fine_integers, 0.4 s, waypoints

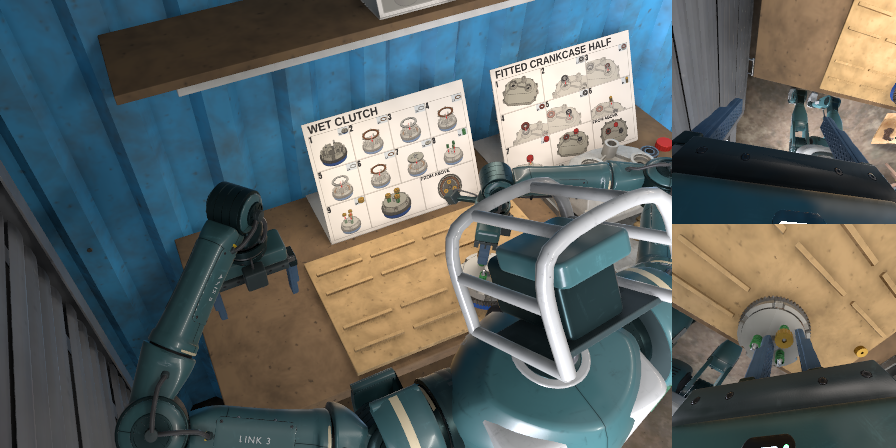R 420 -186 107, 0 -1 -100, 78 -63 1, 31. L 336 319 338, 0 -1 -100, 0 -100 1, 110. Base. Camera -271 389 1126, 65 -23 -73, -39 -92 -6
41998,-18616,10720,28268,13571,5,3123,33634,31939,33752,31338,4,56,11000,0,0,0

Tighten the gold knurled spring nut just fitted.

42021,-18640,10782,30006,9115,-5,2223,33625,31870,33788,31411,13,15,11000,-78,-10,-4
